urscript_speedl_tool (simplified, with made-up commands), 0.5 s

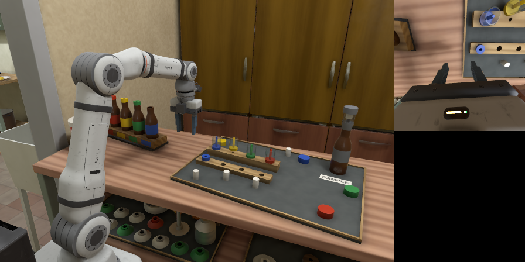R -44 393 972, 0 100 -2, 90 0 -43, 54. Base. Camera 1662, 0 38 93, 100 1 0

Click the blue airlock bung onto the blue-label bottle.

speedl(in_tool([0.007, 0.133, 0.101, 0.00, -0.01, 0.15]), a=5)
rq_move(130)
set_base([0.000, 0.000, 0.000])
